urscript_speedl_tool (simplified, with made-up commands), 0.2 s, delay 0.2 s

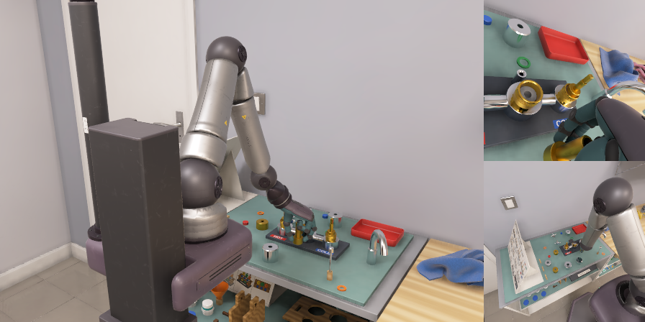R 165 645 1210, 0 100 -1, 98 0 19, 24, tips 15 25 124, 23 64 125, 6 64 126, -10 40 57, -21 41 52. Base. Camera 724, 0 32 95, 100 1 0

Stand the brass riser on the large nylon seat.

speedl(in_tool([0.089, 0.074, 0.001, 0.00, 0.00, -0.08]), a=5)
rq_move(232)
set_thumb([0.000, 0.000, 0.000])
set_index([0.000, 0.000, 0.000])
set_middle([0.000, 0.000, 0.000])
set_ring([0.002, 0.012, -0.008])
set_little([0.000, 0.000, 0.000])
set_base([0.000, 0.000, 0.00])
